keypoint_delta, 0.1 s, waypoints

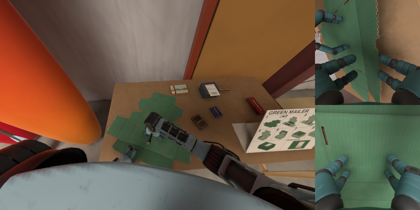R -21 685 213, 0 100 1, -96 0 29, 81, tips 18 -49 131, 19 48 131, -19 47 131, -19 -49 131. L -134 661 95, 31 75 58, -35 66 -66, 39, tips 19 27 112, 19 -28 112, -19 -28 112, -19 28 112. Base. Head 10 57. Camera 701, 0 84 55, 100 0 0

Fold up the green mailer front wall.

R501512498497499498505500496t500502500i500499501m500500500r500501501 L515505513484495512468500511t500500499i500500499m500500499r500498498 B500500499 E499500
